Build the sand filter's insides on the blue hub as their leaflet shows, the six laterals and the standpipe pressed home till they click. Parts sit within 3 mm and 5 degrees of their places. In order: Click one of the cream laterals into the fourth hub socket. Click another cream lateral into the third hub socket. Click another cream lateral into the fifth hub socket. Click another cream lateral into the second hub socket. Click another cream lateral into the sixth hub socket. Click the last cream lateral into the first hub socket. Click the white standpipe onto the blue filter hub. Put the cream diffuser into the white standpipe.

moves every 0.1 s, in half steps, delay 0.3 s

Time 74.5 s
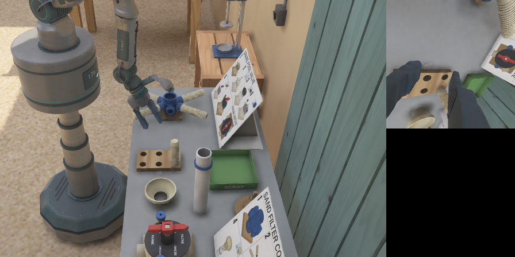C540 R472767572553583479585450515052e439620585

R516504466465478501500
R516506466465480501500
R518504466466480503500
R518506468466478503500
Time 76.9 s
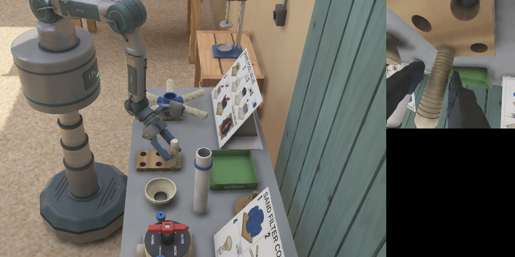C540 R493780540567555450559500581047e444649576

R498498502500500500460
R498498502500500500460
R498498502500500500460
R498496502500500500460
R498496502500500500490
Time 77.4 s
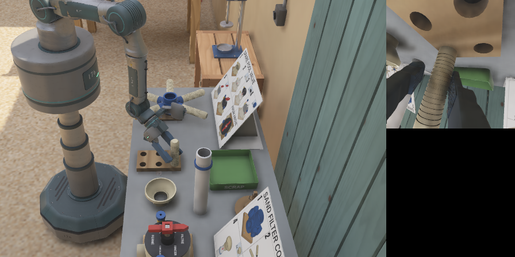C540 R493780540567555451559500581047e444650576

R498496502500500500490
R498494502500500500490
R498476502
R499456504
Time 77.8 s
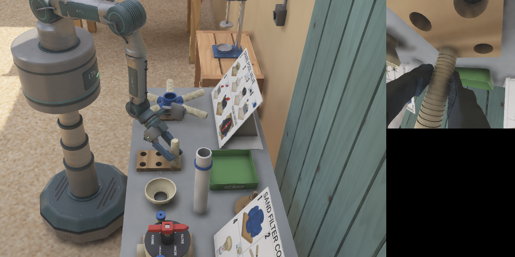C540 R493780540567555451559500581032e444650576

R498448511507504505500
R496454521517510511500
R496472531526514517500
R495490536530516518500
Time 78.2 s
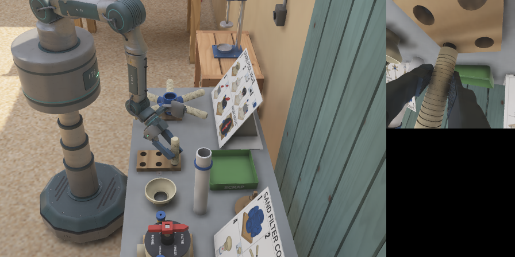C540 R493775540567556451559500580032e444643577

R494502540533518520500
R494506540533518520500
R494508542533516520500
R492510542533516520500
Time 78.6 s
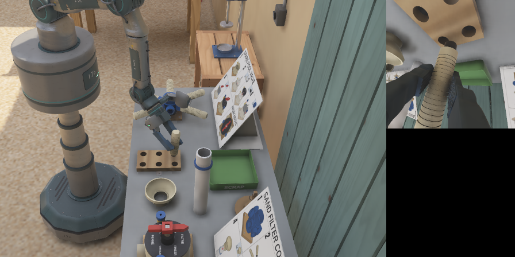C540 R493771546556571456568493573032e444631584

R492508542533516520500
R493508544533518520500
R493508544532518518500
R493508544532516518500
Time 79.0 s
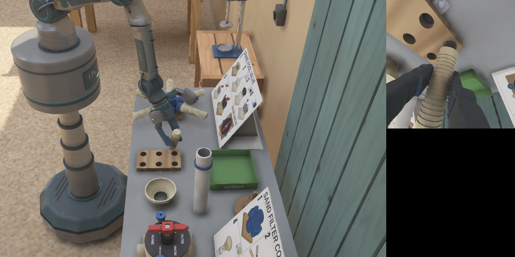C540 R492773554540586468577487562032e444626588

R491508545532516518500
R491508545532516518500
R491508547534516518500
R491506547534516516500
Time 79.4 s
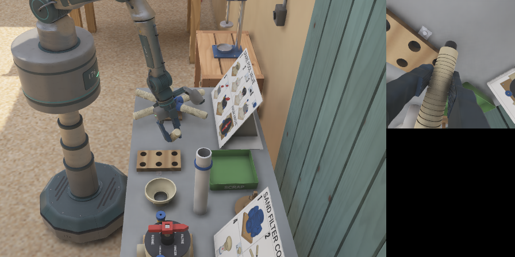C540 R490776562525595484586485549032e444625589

R491504547534516516500
R489504547534516516500
R491504547536516515500
R491504547536516515500
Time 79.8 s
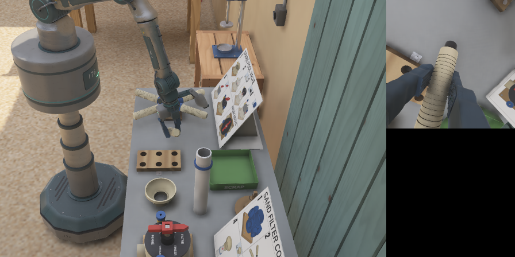C540 R489778571513599505593486535032e445628588

R491504547536516515500
R491502545534516516500
R491502545534516516500
R492500542533514514500
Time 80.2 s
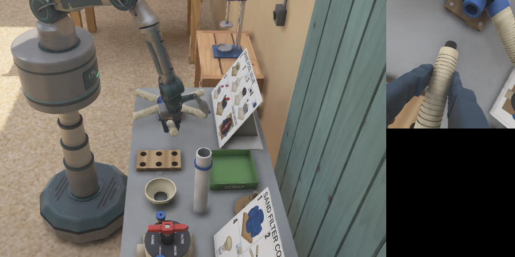C540 R487779580504596528597490521032e446634585

R493500536527512513500
R493498528520510510500
R497498517511506506500
hold
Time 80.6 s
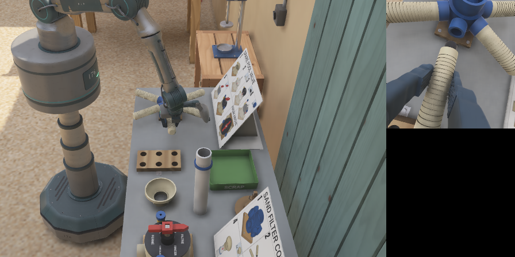C540 R486780589498587549600497509032e447641582

hold
R498498502500500498500
hold
hold
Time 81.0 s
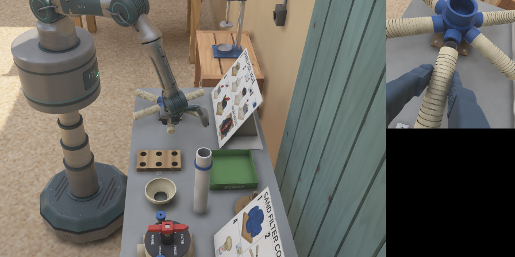C540 R486780592497583555600501505032e447644582

hold
R497512505
R498524509502500500500
R497526517
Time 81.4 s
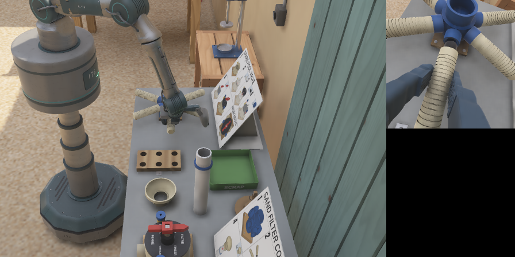C540 R486780592497584555600500505032e447644582

R496516519
R496506521
R496500521
R498498521
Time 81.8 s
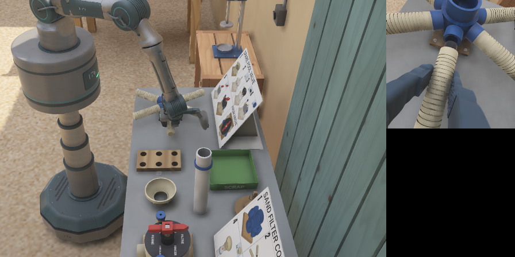C540 R486785594497583556600500505032e448648582

R497496523
R497496525
R497496527
R497498525
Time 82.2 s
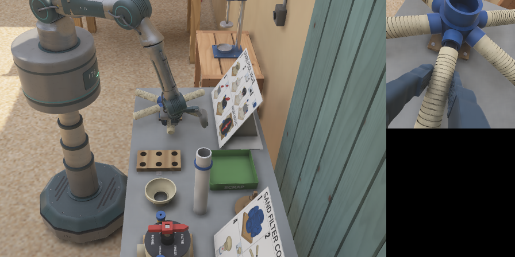C540 R485785598497583556600500505032e449647584

R497498525
hold
hold
R497498515
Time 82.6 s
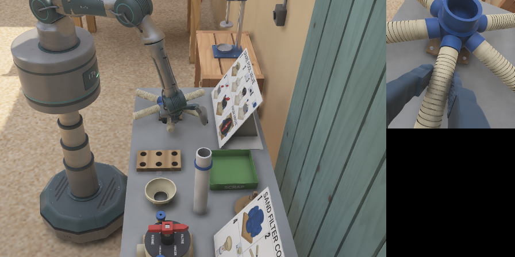C540 R485785600497584555600499506032e450645586

R497498507
R498498500
R499498494
R499498494502500502500
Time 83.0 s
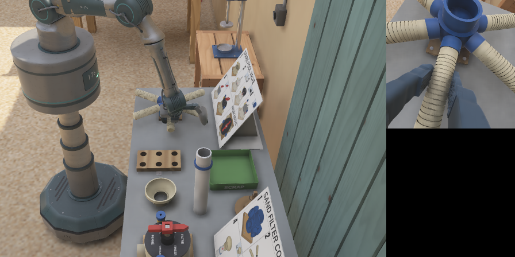C540 R485785600498584555600499506032e450645586

hold
hold
R500498500
R500498502500500500520
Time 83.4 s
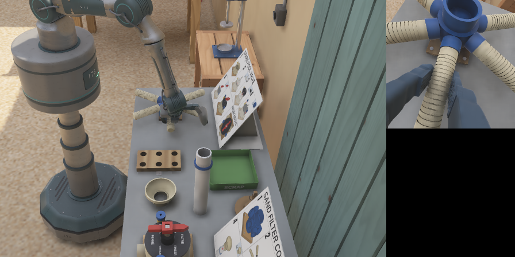C540 R485785600497583555600500506032e449646585

R500498502
R500498502
hold
hold
hold
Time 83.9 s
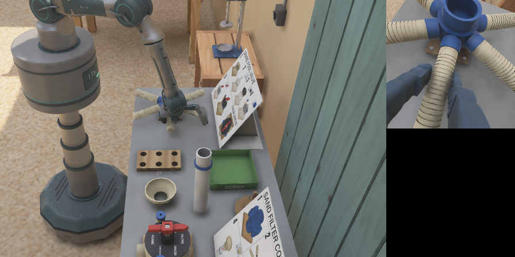C540 R485785600497583555600500505052e450646586

R498496502
R502492502
R504484501
R506470499
R505456495498500498500
R505446474491498494500
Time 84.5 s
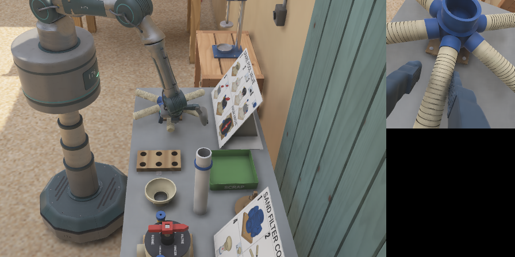C540 R486785600497583555600500505052e449645586

R503446454482494489500
R503458436472492485500
R504472430468490484500
R507484425466490482500
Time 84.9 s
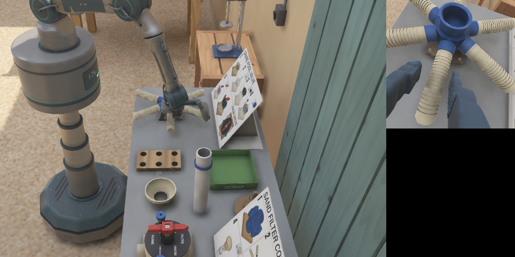C540 R487776596499586552600497506052e447635586

R509490425464490483500
R511496426464492483500
R514496428464490483500
R516498427463490481500
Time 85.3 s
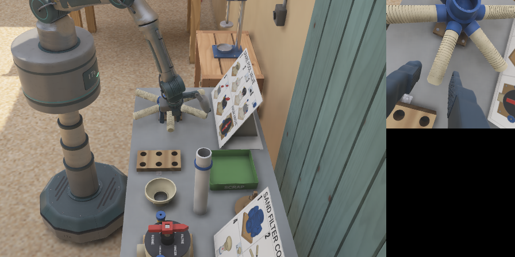C540 R488771582507594532598488514052e443627586

R515496425463490481500
R515498425462492483500
R515498425462492485500
R516498429462492485500
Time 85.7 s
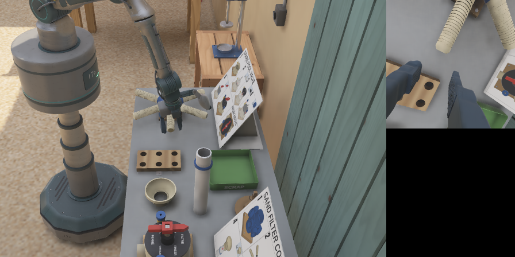C540 R491771566517598509595481525052e441624585

R516496427462492485500
R516494427460492486500
R516494427460492486516
R514494428461492488500
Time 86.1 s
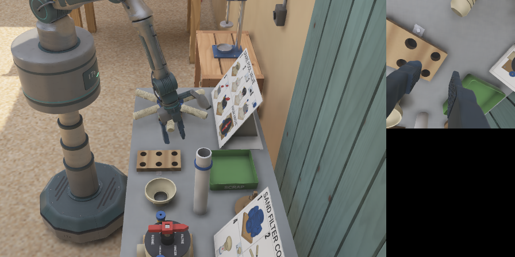C540 R495771551528595486591479536052e441624584

R516492427461494488500
R516490429461494488500
R517488431459494490500
R517488431459494490500
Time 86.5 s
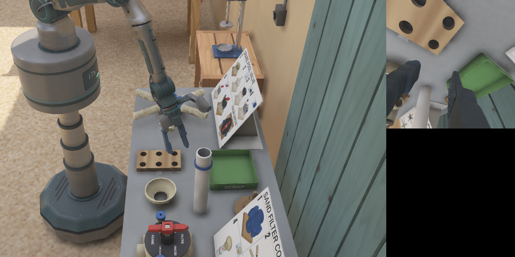C540 R499769536537586464587482546068e441628582

R517486433459494490500
R515486436461494490500
R514486440463496489500
R512486451468496492500
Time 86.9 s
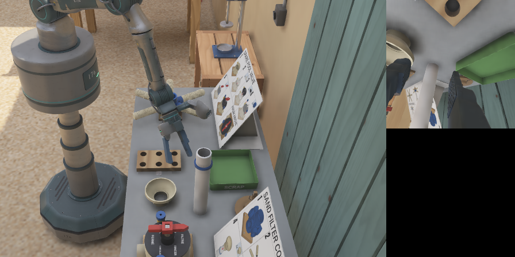C540 R503767521545571445583490554068e442636579

R509488463474496495500
R505492483485498497500
R499496496
R498496502
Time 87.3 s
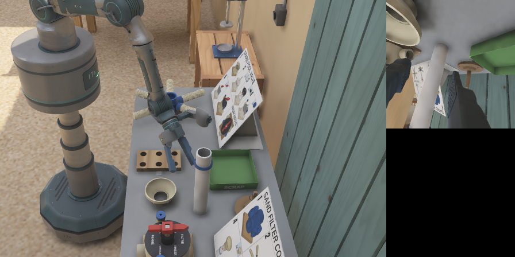C540 R506765510550554432581499559068e443643576

hold
hold
R506502489
R517506474
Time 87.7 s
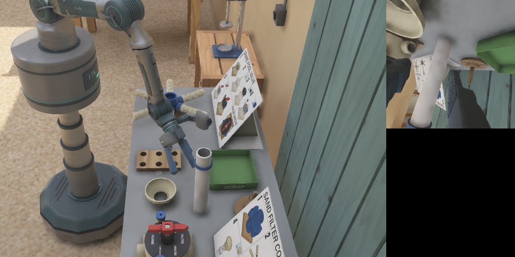C540 R506765508551550430581500559068e443644576

R530512457
R538514445500500498500
R541518441
R539522441
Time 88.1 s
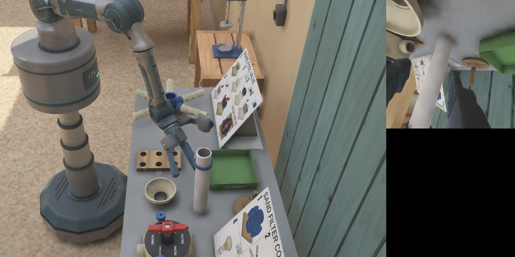C540 R510766503551550430581501559068e443648574

R534524448
R526524456
R516518466
R509512476
